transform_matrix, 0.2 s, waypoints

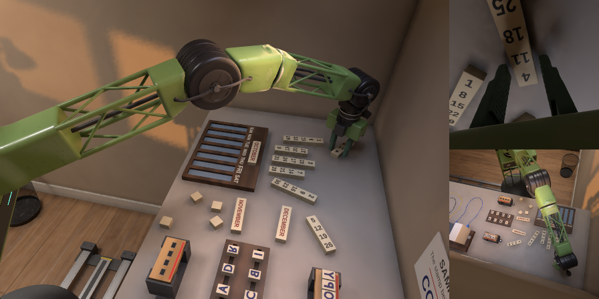R 1169 86 10, 0 0 -100, 46 -89 0, 39. Base. Camera 573 -590 702, 22 74 -64, 96 -29 0
matrix: 0.890 0.457 -0.001 1.169 0.457 -0.890 0.002 0.086 0.000 -0.002 -1.000 0.010; gripper: 0.039
base: 0.000 0.000 0.000

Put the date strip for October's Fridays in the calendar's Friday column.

matrix: 0.890 0.457 0.000 1.169 0.457 -0.890 0.002 0.086 0.001 -0.002 -1.000 0.008
